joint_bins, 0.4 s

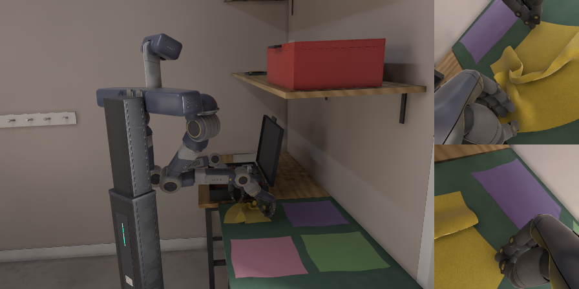R joints 85 -34 -47 109 -15 -47 -15, 382 -286 28, 3 -1 -100, 86 -51 3, 0, tips 13 44 122, 23 50 126, 4 51 125, -12 51 122, -28 52 110. L joints -27 15 -6 81 22 -62 -34, 424 -90 29, 1 -3 -100, -46 89 -3, 12, tips 15 -33 124, 21 -60 125, 4 -60 125, -12 -61 122, -27 -63 109. Torso joints 661. Base. Camera -797 -1079 721, 72 65 -25, 67 -74 -4

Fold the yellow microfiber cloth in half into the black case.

127 129 131 122 130 133 128 0 128 128 128 128 128 128 128 128 128 128 128 128 128 128 128 128 127 128 123 128 135 126 32 128 128 128 128 128 128 128 128 128 128 128 128 128 128 128 128 128 128 128
